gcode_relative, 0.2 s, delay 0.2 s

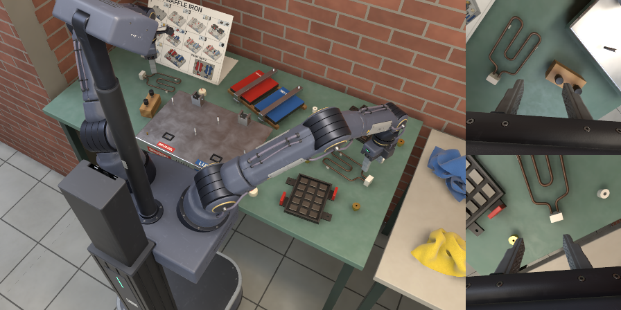R 485 -542 969, -1 0 -100, 90 -44 -1, 56. L 512 373 998, 0 0 -100, -76 -65 0, 56. Base. Camera -466 -566 2096, 53 31 -79, 49 -87 -1

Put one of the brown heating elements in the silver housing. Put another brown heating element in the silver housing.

T1 G91 G1 X6.1 Y-2.2 Z-23.1 A0.1 B0.0 C2.3 S56.2
T2 G91 G1 X19.1 Y38.2 Z-27.8 A0.1 B0.0 C-9.1 S56.2
